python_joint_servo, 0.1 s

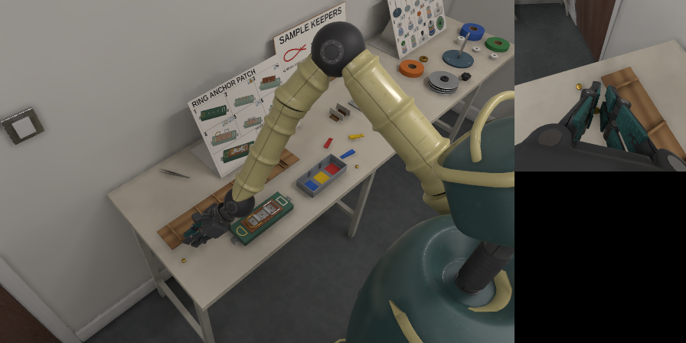R joints 125 -1 31 114 5 20 -43, 693 155 858, 42 49 -76, 76 -65 0, 11. Torso joints 628. Camera 68 470 1943, 48 -45 -75, -69 -73 0
arm.servo_j([2.180, -0.019, 0.550, 1.997, 0.090, 0.346, -0.746])
arm.gripper.move(0.011)
torso.move(0.628)

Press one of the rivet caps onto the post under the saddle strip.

arm.servo_j([2.220, 0.072, 0.538, 2.059, 0.015, 0.294, -0.781])
arm.gripper.move(0.000)
